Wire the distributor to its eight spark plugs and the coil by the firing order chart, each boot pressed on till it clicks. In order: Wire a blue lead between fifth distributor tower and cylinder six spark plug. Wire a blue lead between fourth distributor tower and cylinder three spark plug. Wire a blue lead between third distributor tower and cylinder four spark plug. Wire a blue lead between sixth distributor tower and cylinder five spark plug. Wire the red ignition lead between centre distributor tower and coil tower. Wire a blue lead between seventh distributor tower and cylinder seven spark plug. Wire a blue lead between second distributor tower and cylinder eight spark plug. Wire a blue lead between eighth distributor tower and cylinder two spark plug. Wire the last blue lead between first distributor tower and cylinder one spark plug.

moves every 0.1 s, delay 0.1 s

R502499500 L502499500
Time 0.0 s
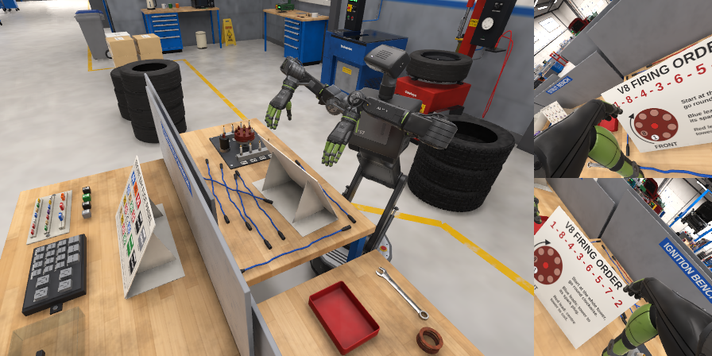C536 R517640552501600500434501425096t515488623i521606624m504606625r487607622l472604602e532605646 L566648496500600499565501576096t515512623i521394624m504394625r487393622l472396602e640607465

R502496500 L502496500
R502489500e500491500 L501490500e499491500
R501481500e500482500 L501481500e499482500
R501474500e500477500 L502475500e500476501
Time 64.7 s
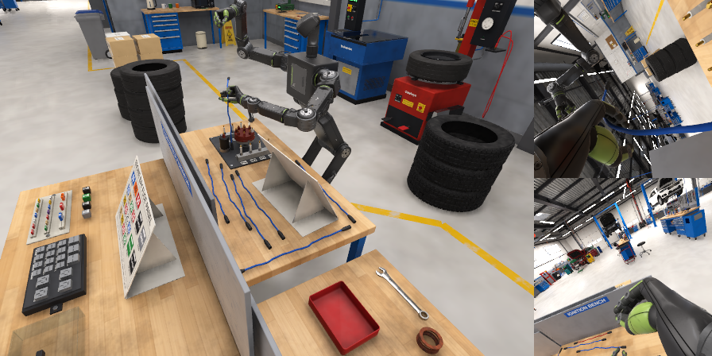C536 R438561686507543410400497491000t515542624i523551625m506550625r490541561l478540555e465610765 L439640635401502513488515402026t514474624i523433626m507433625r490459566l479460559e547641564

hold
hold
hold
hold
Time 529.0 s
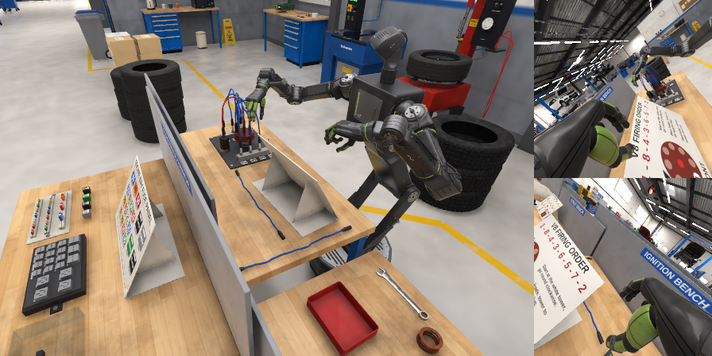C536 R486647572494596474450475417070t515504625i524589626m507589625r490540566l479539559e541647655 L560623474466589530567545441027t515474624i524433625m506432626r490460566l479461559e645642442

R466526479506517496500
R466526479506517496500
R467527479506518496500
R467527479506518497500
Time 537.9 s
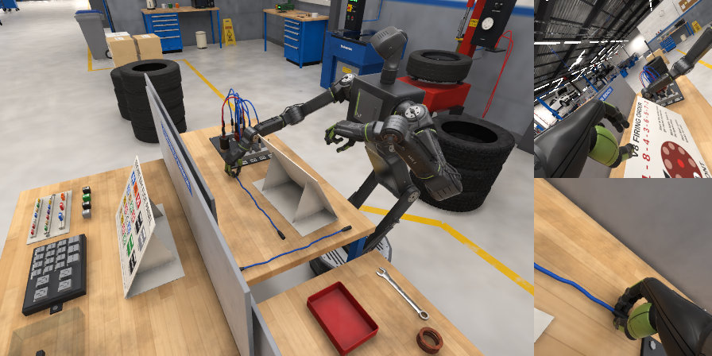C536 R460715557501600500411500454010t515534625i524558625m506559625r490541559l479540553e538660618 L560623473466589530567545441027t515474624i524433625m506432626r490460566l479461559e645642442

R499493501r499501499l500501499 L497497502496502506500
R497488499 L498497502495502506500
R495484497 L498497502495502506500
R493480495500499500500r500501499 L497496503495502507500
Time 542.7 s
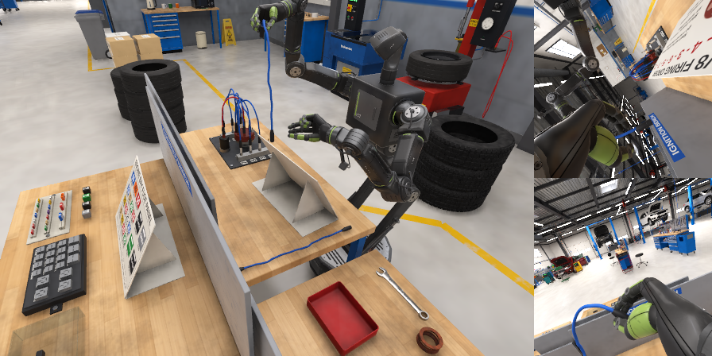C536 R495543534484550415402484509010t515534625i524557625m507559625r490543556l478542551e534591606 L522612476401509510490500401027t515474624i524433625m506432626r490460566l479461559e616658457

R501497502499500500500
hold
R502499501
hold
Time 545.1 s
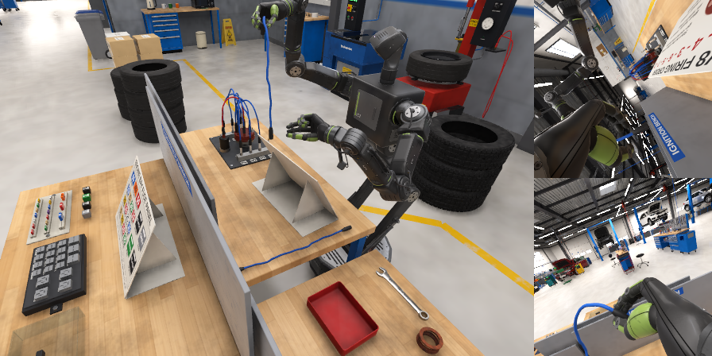C536 R495541534484548414402484510009t516534625i524558625m507559625r490543556l478542551e534591606 L521612477401509510490500401027t515474624i524433625m506432626r490460566l479461559e615658457

hold
hold
hold
hold
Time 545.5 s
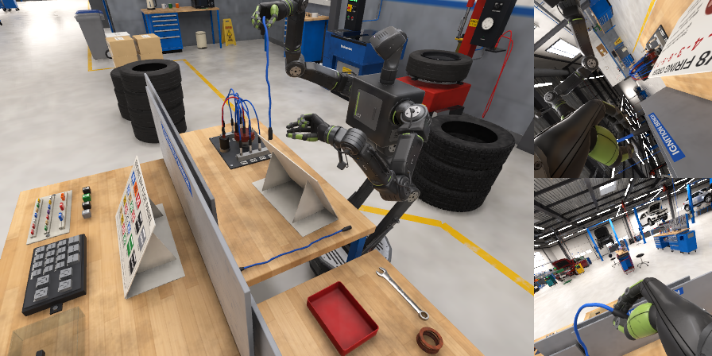C536 R495541534484548414402484510009t516534625i524558625m507559625r490543556l478542551e534591606 L521612477401509510490500401027t515474624i524433625m506432626r490460566l479461559e615658457

hold
hold
hold
Rt502520492m498490495
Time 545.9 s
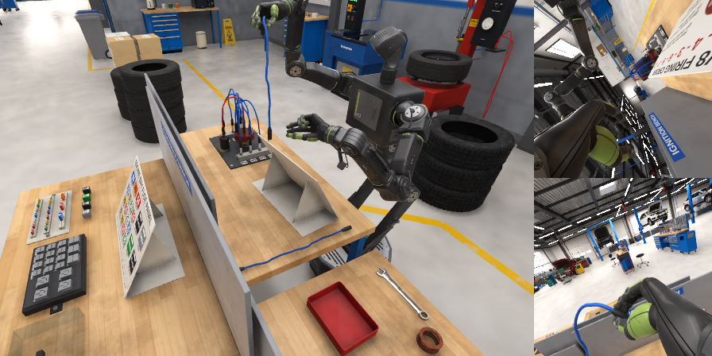C536 R495541534484548414402484510009t516534625i524558625m507559625r490543556l478542551e534591606 L521612477401509510490500401027t515474624i524433625m506432626r490460566l479461559e615658457

hold
hold
hold
hold
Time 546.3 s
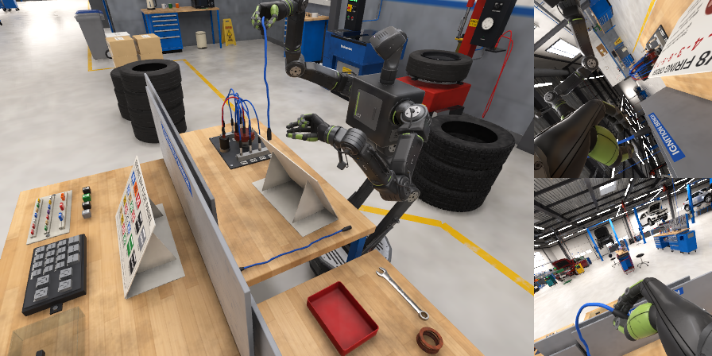C536 R495541534484548414402484510009t516534624i524558625m506558625r490543556l478542551e534591606 L521612477401509510490500401027t515474624i524433625m506432626r490460566l479461559e615658457

hold
hold
hold
hold
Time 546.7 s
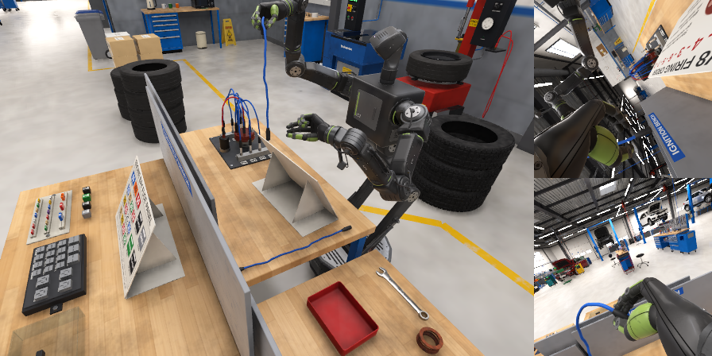C536 R495541534484548414402484510009t516534624i524558625m506558625r490543556l478542551e534591606 L521612477401509510490500401027t515474624i524433625m506432626r490460566l479461559e615658457

hold
hold
hold
hold
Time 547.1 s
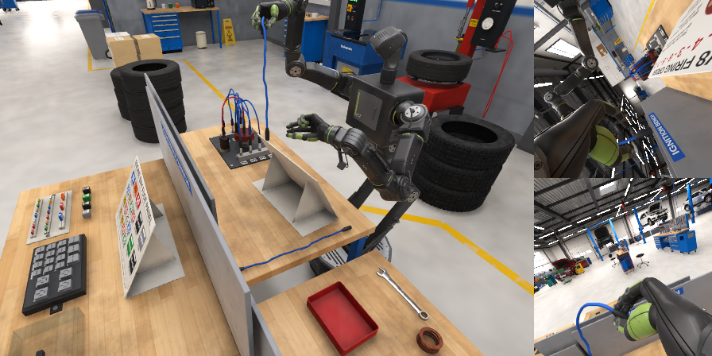C536 R495541534484548414402484510009t516534624i524558625m506558625r490543556l478542551e534591606 L521612477401509510490500401027t515474624i524433625m506432626r490460566l479461559e615658457

Rt501520493m500491496
hold
hold
hold
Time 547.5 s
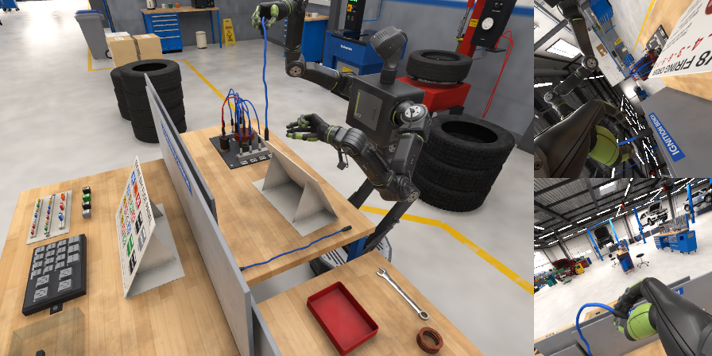C536 R495541534484548414402484510010t515534624i524557625m507559625r490543556l478542551e534591606 L521612477401509510490500401027t515474624i524433625m506432626r490460566l479461559e615658457

hold
hold
L492502506498501500500t500502500i500498500m500499499
L483506510496502500500
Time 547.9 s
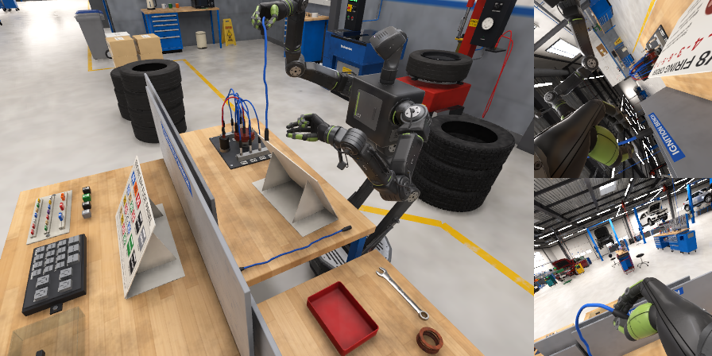C536 R495541534484548414402484510010t515534624i524557625m507559625r490543556l478542551e534591606 L521612477401509510490500401027t515474624i524433625m506432626r490460566l479461559e615658457

L476508513495502500500m500499500
L475507512494502500500
L479505510
L483502507
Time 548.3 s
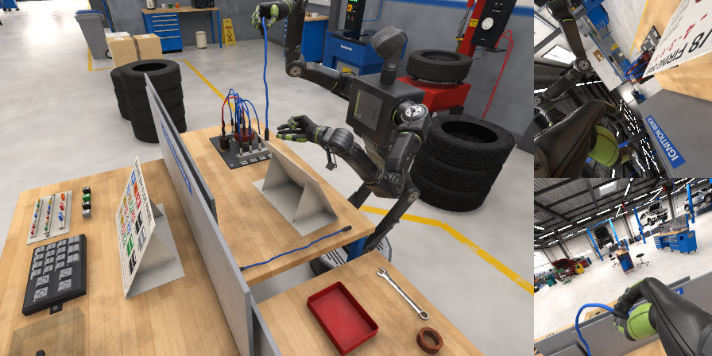C536 R495541534484548414402484510010t515534624i524557625m507559625r490543556l478542551e534591606 L513615480401510512487495401030t514476624i524431625m506431625r490460566l479461559e608656460

L486501504499500500500
L488501503
L491500502
L494499502
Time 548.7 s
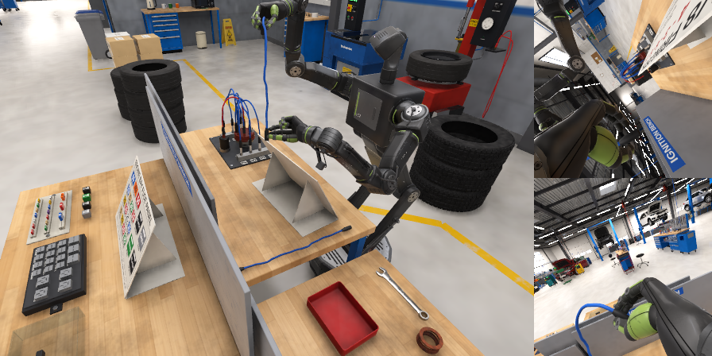C536 R495541534484548414402484510010t515534624i524557625m507559625r490543556l478542551e534591606 L505616482401510513486492401030t514476624i524431625m506431625r490460566l479461559e603654462

L497499502
hold
hold
hold
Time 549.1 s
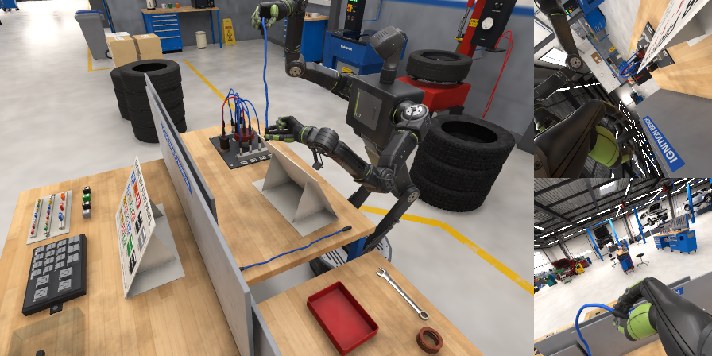C536 R495541534484548414402484510010t515534624i524557625m507559625r490543556l478542551e534591606 L502616483401510513486492401030t514476624i524431625m506431625r490460566l479461559e602653463

L501497501501500504500t501495500i500505500m500505500
L501495501501500507500
L501495501501500507500i500505500m500505500
L501497501501501505500t500496500i500505500m500505500
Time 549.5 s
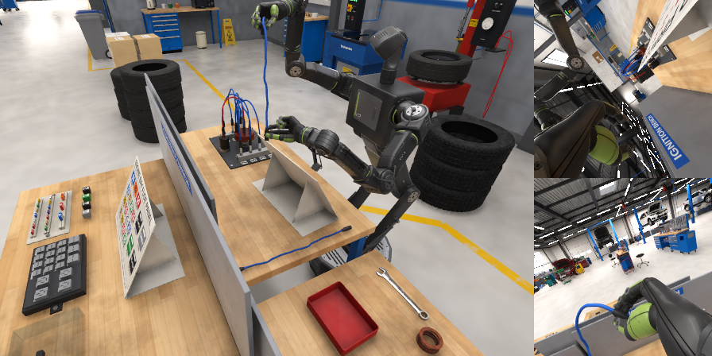C536 R495541534484548414402484510010t515534624i524557625m507559625r490543556l478542551e534591606 L503615483401504513487492401022t515472624i524435625m506435625r490460566l479461559e602655464

Li500505500m500505500
L501498501500500501500t500497500i500506500m500505500
L501498501t500496500i500506500m500505500
Lt500501500i500504500m500506500
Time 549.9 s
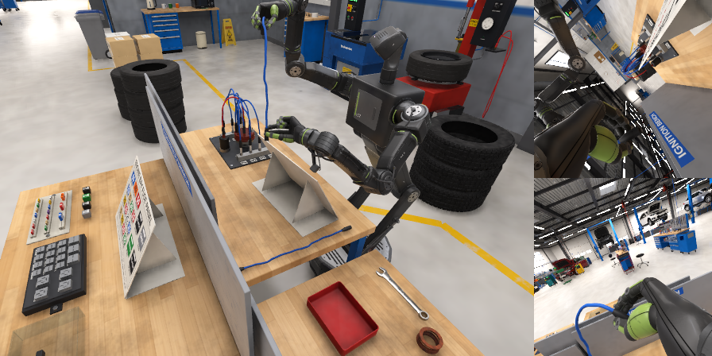C536 R495541534484548414402484510010t515534624i524557625m507559625r490543556l478542551e534591606 L502615483401500514486492401013t515469624i524441626m506441626r490460566l479461559e602656465

Lt500498499i499502499m500501499
Lt501490497i499504498m500503498r500500499l500500499
Lt502482495i498507498m499505497r500500497l500500498
Lt502479493i498509497m499508496l501500497
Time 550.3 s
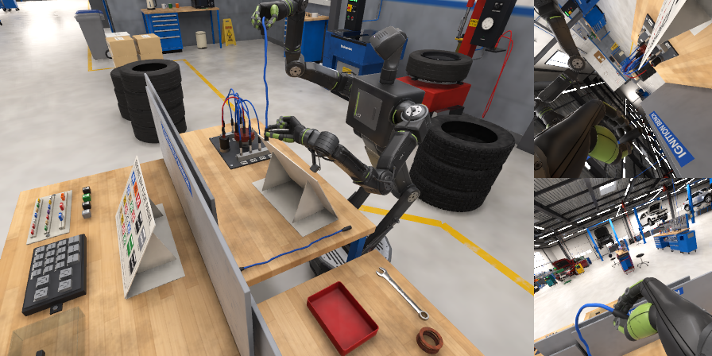C536 R495541534484548414402484510010t515534624i524557625m507559625r490543556l478542551e534591606 L502615483401500514486492401011t515469624i524443625m507443625r490460565l479461559e602656465

Li498510496r500500497
Li498511496m500510496r500500497l501499497
Ri497490496 Lt502481494
Lr500500497l500500498
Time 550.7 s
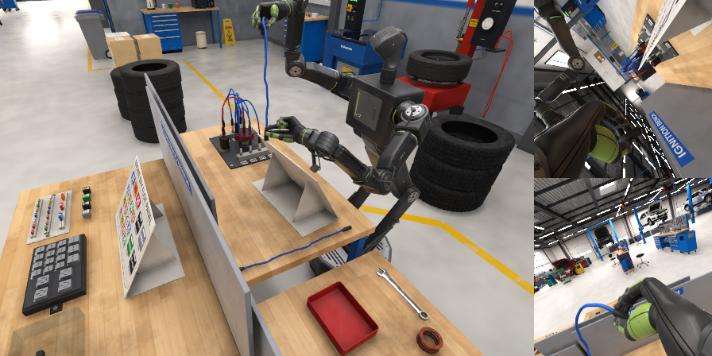C536 R495541534484548414402484510010t515534624i524557625m507559625r490543556l478542551e534591606 L502615483401501514486492401009t515467624i524443626m507443625r490460561l479461555e602656465

Lr500499497l500500498 B500496501
B499488501
B498478502
Lr500499498l500499499 B498470503
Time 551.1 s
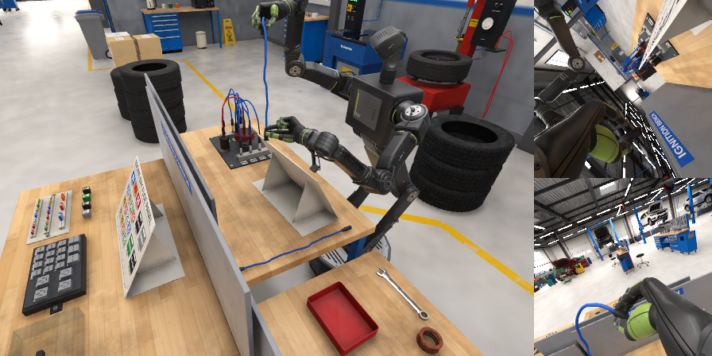C536 R495541535484548414402484509010t515534624i523558625m507559625r490543556l478542551e533591608 L502615484401500513487493401009t515468624i523443626m507443626r490459558l479460553e602656467

B498462504
B497455505
Lr499499499l500499499 B496449506
B496445507
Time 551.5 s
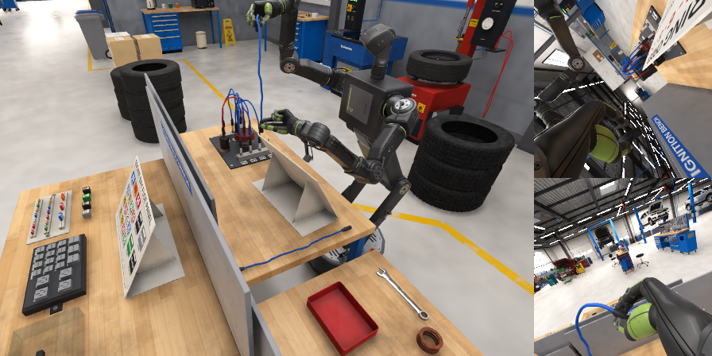C536 R489541551485548413402485508010t515534624i523558625m507559625r490543556l478542551e528591622 L497615500401501512488492401009t515468624i523443626m507443626r490459557l478459552e598656481

B497441507
B496438507
B496436507
B496435507
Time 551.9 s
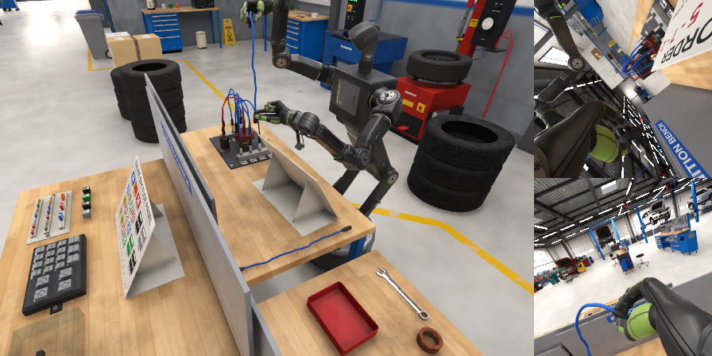C536 R482541572487548413401484506010t515534624i523558625m507559625r490543556l478542551e519591643 L491615521401501510490492401009t515468624i523443626m507443626r490458556l478459551e592656504

B496435507
B496437507
B496441507
B496445506
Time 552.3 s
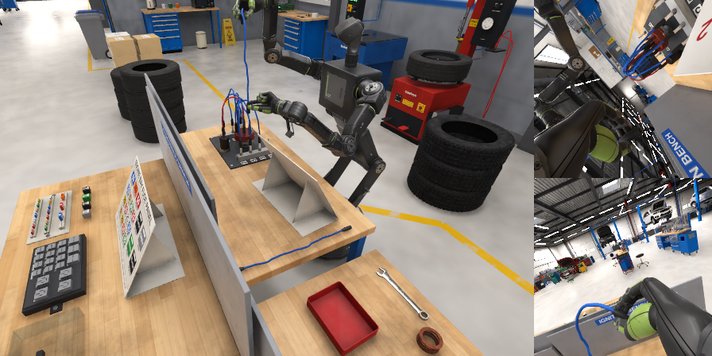C536 R472541596489547413401484504010t515534624i523558625m507559625r490543556l478542551e508591667 L482615545400501508492492401009t515468624i523443626m507443626r490458556l478459551e584656529

B497451505
B497457505
B498465504
B498473503
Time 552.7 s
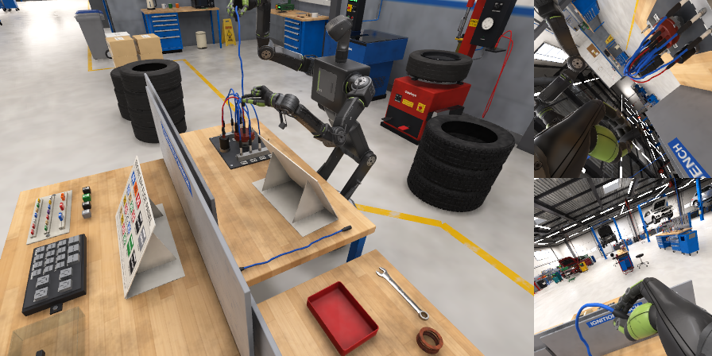C536 R465541613491547412401485502010t515534624i523558625m507559625r490543556l478542551e500591685 L476615562400501506494492401009t515468624i523443626m507443626r490458556l478459551e578656549

B499480502
Rt500520493i499490496m499492497 B499489502
hold
hold
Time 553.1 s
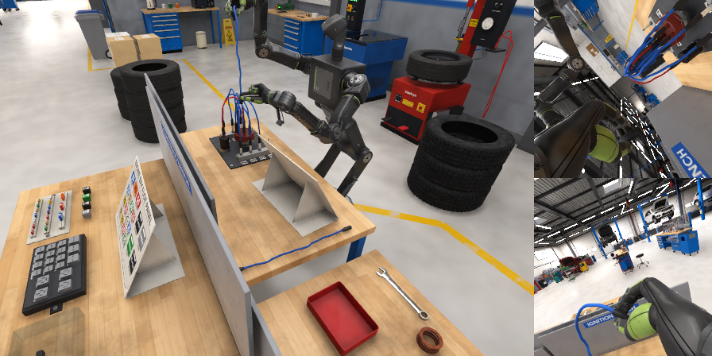C536 R463541619491547412401485502010t514534624i523557625m506559625r490543556l478542551e496591692 L474615568400501506494492400009t515468624i523443626m507443626r490458556l478459551e575656557

B500500500
R501500502
R499508510499500500500 L503495513500498500500
R498517518497500499500t503520494m500490496 L506491526501495500500
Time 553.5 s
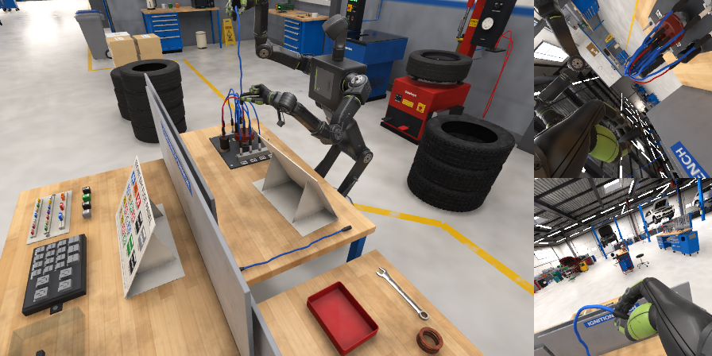C536 R464542617491548413401484502010t514534624i524557625m506559625r490543556l478542551e496591693 L475615567400501505495493400009t515468624i523443626m507443626r490458556l478459551e575656557

R497527523496500499500 L510489536501492500500
R497532525496501500500 L512487542501491500500
R497537528496501499500 L513485548502490500500
R497541531496500499500 L514484552502489500500
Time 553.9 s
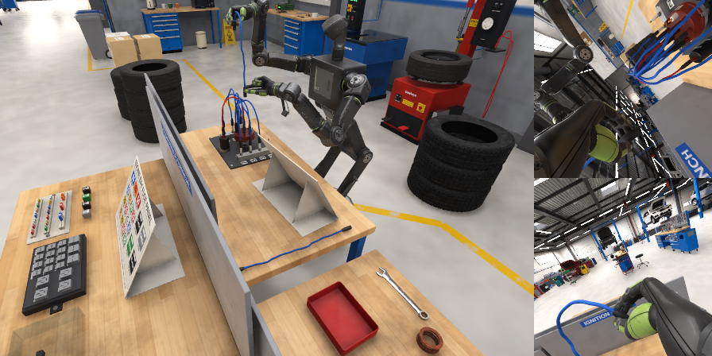C536 R462554627490543410401485504010t514534625i524557625m507559625r490543556l478542551e490604700 L478610582400501493507494400009t515468624i523443626m507444626r490458556l478459551e578659558

R496544532495500499500 L515484555502488500500e482502516
R495545533495500499500 L515485555502488500500e473502524
R496544533495500499500e505549537 L515490553502489500500e471503529
R496544532496501499500e510548538 L515497549502490500500e475501527
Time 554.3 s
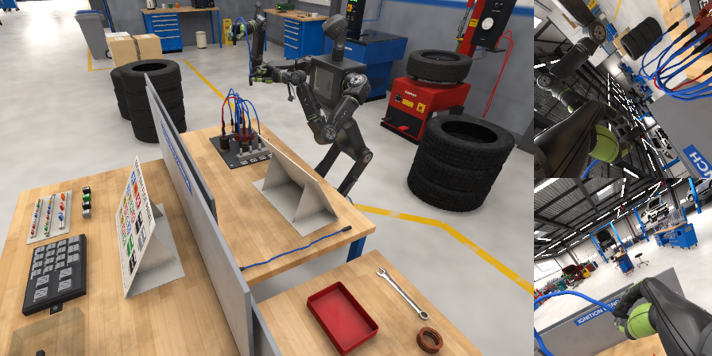C536 R460573640490536407401487505010t514534625i524557625m507559626r490543556l478542551e488625713 L484605604403501476524497403009t515468624i523443626m507444625r490458556l478459551e571660564

R498544530496501499500e515548537 L515506546502491500500e483496517
R500545527495500499500 L514516542501492500500e490493507
R503546524494500499500 L514526539501494500500e495495502
R506547522494501499500 L514533537501496500500e497498502
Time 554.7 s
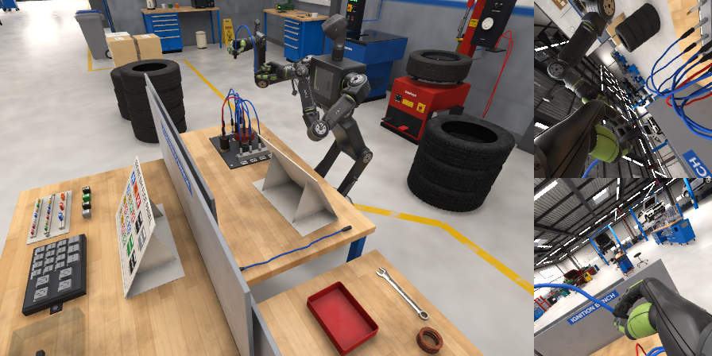C536 R459592653490529405401489507010t514534625i524557625m507559626r490543556l478542551e494646729 L489609624407502463537499407009t516468624i523443626m507444625r490458556l478459551e563659571

R508549521494501499500 L513538536501497499500i499509496r500499499e498505508
R510549520494501499500 L513539535501497499500e498516520
R511551519494501499500 L511538533500497500500e502525527
R512552518494501499500t503520493i498491497m499490495 L508536530500497500500e505527527
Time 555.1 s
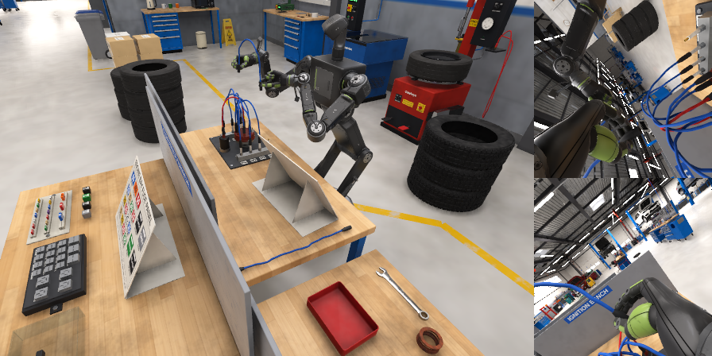C536 R462613662489520403401491510010t514534625i524557625m507559626r490543556l478542551e510667741 L494626639409503459541501409009t516468624i524443625m507444625r490457556l478458551e562662576

R512551517494502499500 L504534522e509523520
R512551517494502498500 L500532514500498500500e511519512
R512551517493501498500 L494530505e512514504
R512551517493501499500 L489527499e512510497
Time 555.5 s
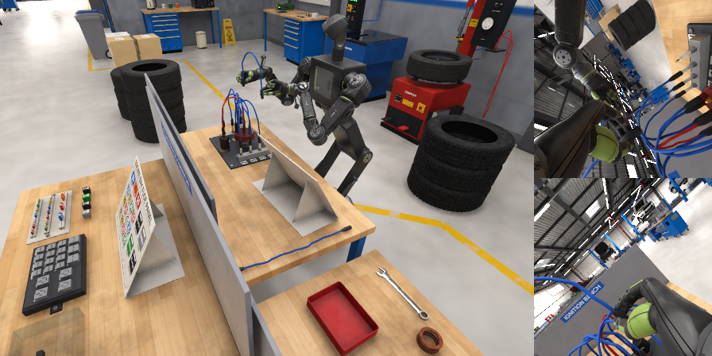C536 R467634670487511401401494512010t515534625i523558625m507559625r490543556l478542551e536684747 L495641647411503455545501410009t516468624i525443625m507444626r490457556l478458551e565673584

R511550516494501499500 L486526494e512507493
R510548514494501499500 L485526492e511506493
R509544509495501499500 L484525491e510505494
R507540504496501499500 L484525491e509504495
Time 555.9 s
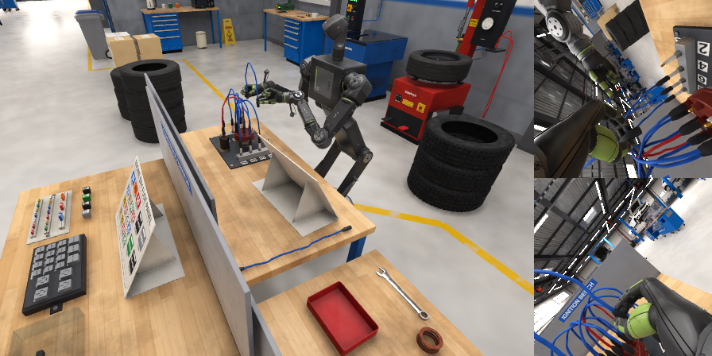C536 R472655677486501401401497514010t515534625i523558625m507559625r490543556l478542551e561688753 L488652645411503455545500411009t516468624i525443625m507444626r490457556l478458551e570676583

R504534497 L484524491e508504496
R501530492499500500500 L485523491e507504498
R500524490499500500500e497498503 L487520492e505503499
R499518490e500506492 L490516494
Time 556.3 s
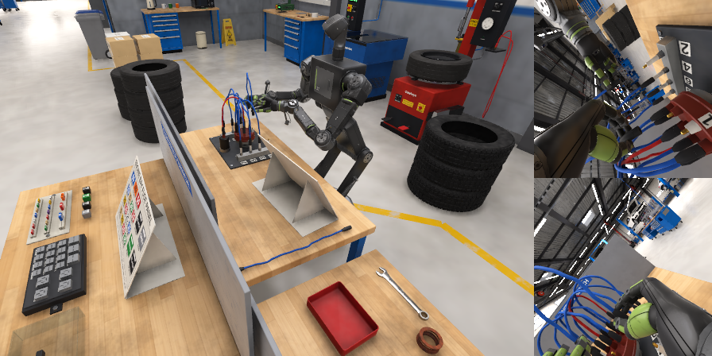C536 R473670675486498401401498514010t515534625i523558625m507559625r490543556l478542551e567684759 L481663641411503455545500411009t516468624i525443625m507444626r490457556l478458551e574678581

R500511491e502510486 L494511496
R501506493501500500500e503508488 L497506497
Re502505493 L499502498
R501500499 L500501499
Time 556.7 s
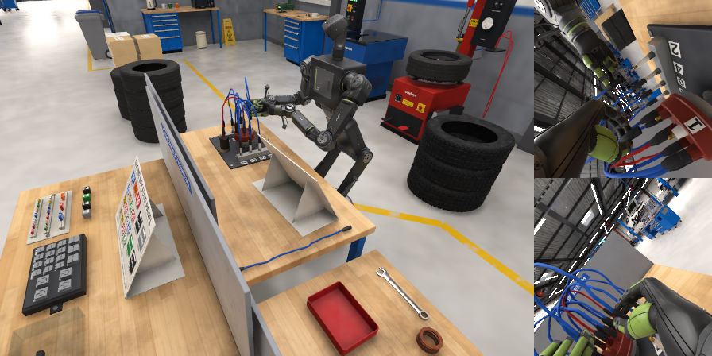C536 R473674672486497401401498515010t515534625i523558625m507559625r490543556l478542551e567687755 L478667640411503455545501411009t516468624i525443625m507444626r490457556l478458551e575679581

Lt501480493i498508498m498509495
hold
hold
hold
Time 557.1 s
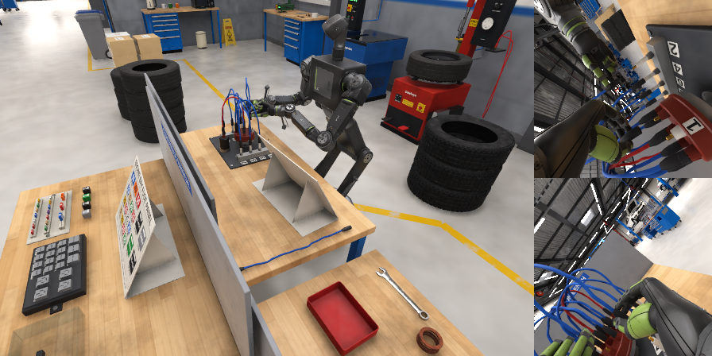C536 R473675672485498401401498515010t515534625i523558625m507559625r490543556l478542551e567688754 L477668640411503455545500411009t516468624i524442626m505444625r490457556l478458551e575679581

hold
R502499498
R502499497 L502498498t500480493i498509496m500508496
hold
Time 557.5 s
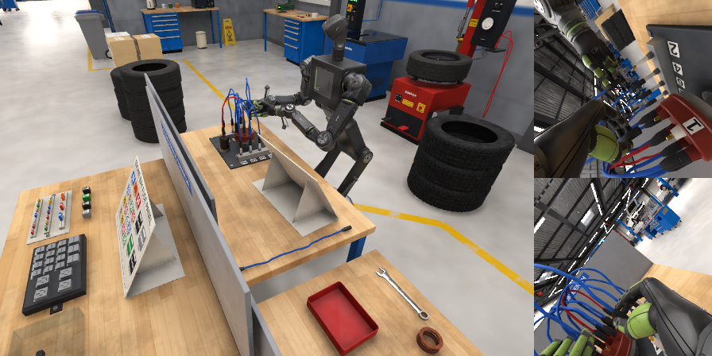C536 R473675672486498401401498515010t515534625i523558625m507559625r490543556l478542551e567688754 L478668640411503455545500411009t516468624i524442626m505444625r490457556l478458551e575679581

hold
hold
hold
R502506500 L499505500
